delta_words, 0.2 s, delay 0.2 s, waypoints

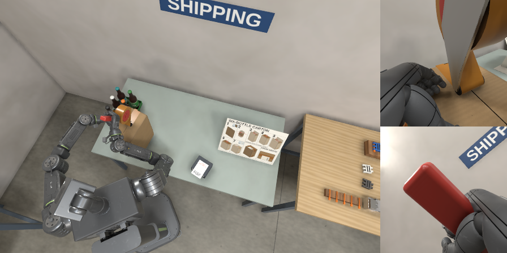R -463 1068 560, -76 -9 64, 61 -42 67, 0, tips 0 30 98, 16 27 67, 4 26 67, -8 23 66, -17 31 70. L -457 1284 590, 59 78 -22, -51 14 -85, 64, tips 16 -1 104, 18 -78 105, 3 -77 105, -8 -79 102, -23 -79 90. Base. Camera 2370, 0 91 40, 100 0 0

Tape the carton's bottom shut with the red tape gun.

R left 25 down 2 near 51 tipaway 1t501505499i500501495m500499495r500498490l503501498 L right 1 down 7 cw 1 tipleft 1 open 1t493501500i500500500m500500500r496502501l500500500 B500500500
